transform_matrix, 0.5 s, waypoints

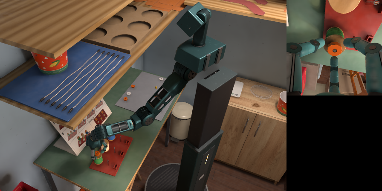R 240 524 982, 0 0 -100, -99 -16 0, 45, tips 0 -31 152, 26 15 152, -27 15 152. Base. Camera -610 916 2223, 56 -50 -66, -66 -75 1
matrix: 0.165 -0.986 0.000 0.240 -0.986 -0.165 0.002 0.524 -0.002 0.000 -1.000 0.982; gripper: 0.045; thumb: 0.000 -0.031 0.152; index: 0.026 0.015 0.152; middle: -0.027 0.015 0.152
base: 0.000 0.000 0.000

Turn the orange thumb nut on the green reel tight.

matrix: 0.166 -0.986 0.006 0.239 -0.986 -0.166 0.001 0.523 0.000 -0.007 -1.000 0.983; thumb: 0.000 -0.032 0.152; index: 0.027 0.016 0.152; middle: -0.026 0.016 0.153
